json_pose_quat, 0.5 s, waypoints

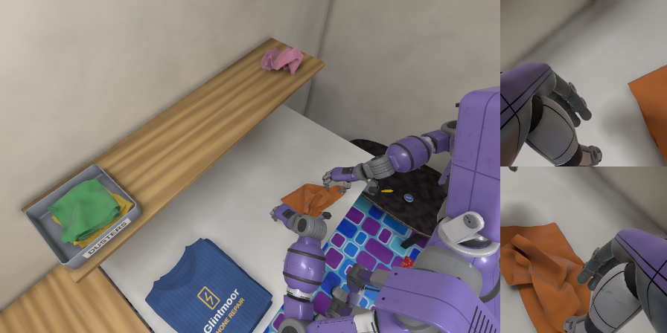R 382 -177 870, 0 6 -100, 95 30 2, 42, tips 15 19 124, 21 76 126, 4 76 125, -13 76 122. L 453 65 874, 2 -7 -100, -98 19 -3, 33, tips 15 -23 125, 21 -71 126, 4 -71 126, -13 -72 122. Base. Camera 305 451 1826, 36 -42 -83, -76 -65 0
{"right": {"position": [0.382, -0.177, 0.870], "rotation": [0.015, -0.592, -0.806, -0.024], "gripper": 0.042, "thumb": [0.015, 0.019, 0.124], "index": [0.021, 0.076, 0.126], "middle": [0.004, 0.076, 0.125], "ring": [-0.013, 0.076, 0.122]}, "left": {"position": [0.453, 0.065, 0.874], "rotation": [0.013, 0.635, -0.772, 0.033], "gripper": 0.033, "thumb": [0.015, -0.023, 0.125], "index": [0.021, -0.071, 0.126], "middle": [0.004, -0.071, 0.126], "ring": [-0.013, -0.072, 0.122]}, "base": [0.000, 0.000, 0.000]}

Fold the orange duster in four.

{"right": {"position": [0.353, -0.252, 0.838], "rotation": [0.016, -0.605, -0.796, -0.024], "thumb": [0.015, 0.018, 0.125]}, "left": {"position": [0.425, -0.055, 0.840], "rotation": [0.006, 0.805, -0.592, 0.021], "index": [0.021, -0.070, 0.126]}}
